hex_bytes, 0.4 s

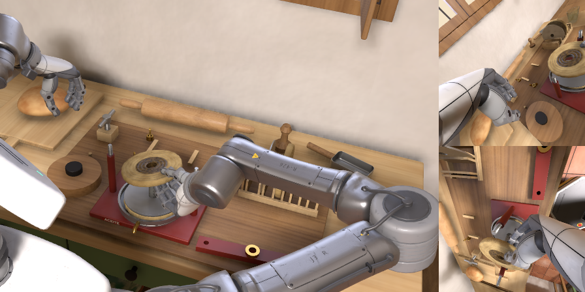R -58 781 862, -63 14 76, 13 99 -7, 10, tips 16 36 134, 24 62 136, 6 62 135, -11 61 131. L -304 706 1001, 0 100 0, -70 0 -71, 30, tips 15 -28 134, 25 -74 135, 6 -74 135, -11 -74 131. Base. Camera 929, 5 62 78, 100 -7 0

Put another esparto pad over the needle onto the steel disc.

8048F58157F77ED849FFF7F37FF7F4800800800800800800800800800800800800800800800B70800800800800800800800800800800800800800800800
